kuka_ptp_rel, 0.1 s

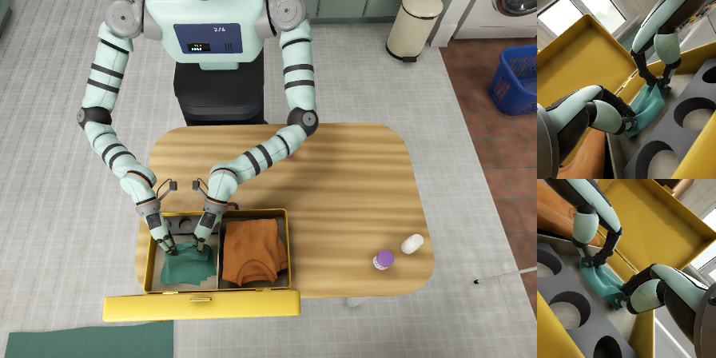R joints 54 35 -38 84 40 -51 49, 680 -109 36, 34 19 -92, 89 26 38, 0, tips 16 35 103, 18 47 105, 8 46 105. L joints 69 22 -55 72 30 -54 71, 680 -26 36, 34 -19 -92, -88 27 -38, 0, tips 14 -35 103, 18 -46 106, 4 -44 104. Torso joints 192. Base. Camera 960 151 981, -46 1 -89, 2 100 1

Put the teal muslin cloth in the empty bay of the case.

R: PTP_REL {A1 -0.38, A2 -0.08, A3 0.01, A4 0.17, A5 -0.40, A6 0.13, A7 0.10}
L: PTP_REL {A1 -0.17, A2 -0.02, A3 0.10, A4 -0.04, A5 0.31, A6 0.18, A7 0.05}
